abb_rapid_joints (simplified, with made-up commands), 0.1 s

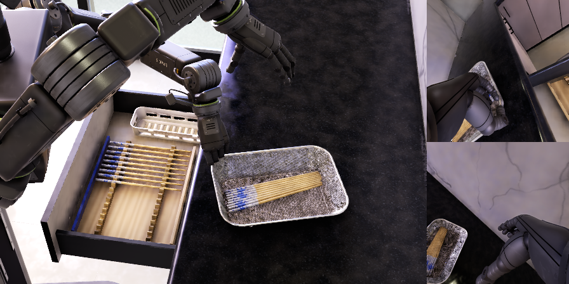R joints 147 16 -121 96 -73 71 -101, 509 -34 659, -1 0 -100, 98 -17 -1, 81, tips 13 -10 103, 18 89 104, 3 90 105, -11 90 102, -24 88 86. L joints 32 45 -48 112 -114 70 146, 433 132 264, 7 12 -99, -16 98 11, 4, tips 15 -27 90, 15 -52 91, 6 -37 63, -8 -34 55, -18 -33 50. Torso joints 788. Base. Camera 371 -892 1362, 5 70 -71, 100 -6 1
T_ROB_R: MoveAbsJ [147.3,16.3,-120.6,95.8,-72.7,70.7,-101.4], v10, fine, tool0;
T_ROB_R: g_MoveTo 80.6;
T_ROB_R: Set_thumb [12.5,-10.4,103.3];
T_ROB_R: Set_index [17.7,89.0,104.3];
T_ROB_R: Set_middle [3.3,89.6,105.3];
T_ROB_R: Set_ring [-10.5,89.9,102.2];
T_ROB_R: Set_little [-23.7,87.8,85.8];
T_ROB_L: MoveAbsJ [32.4,45.4,-48.3,112.3,-113.6,69.5,145.5], v10, fine, tool0;
T_ROB_L: g_MoveTo 4.4;
T_ROB_L: Set_thumb [14.7,-27.1,90.3];
T_ROB_L: Set_index [15.5,-51.7,91.4];
T_ROB_L: Set_middle [5.5,-36.6,62.5];
T_ROB_L: Set_ring [-8.5,-33.9,55.5];
T_ROB_L: Set_little [-18.0,-32.8,49.9];
Set_torso [788.0];
Set_base [0.0,0.0,0.0];

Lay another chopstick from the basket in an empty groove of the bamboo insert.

T_ROB_R: MoveAbsJ [147.4,16.3,-120.6,95.7,-72.6,70.8,-101.5], v10, fine, tool0;
T_ROB_L: MoveAbsJ [40.0,34.0,-51.0,100.8,-119.7,71.1,148.5], v500, fine, tool0;
T_ROB_L: g_MoveTo 4.1;
T_ROB_L: Set_thumb [14.6,-27.2,90.3];
T_ROB_L: Set_index [14.5,-51.7,91.4];
T_ROB_L: Set_middle [5.5,-36.6,62.6];
T_ROB_L: Set_little [-17.7,-32.8,49.7];
Set_torso [787.2];
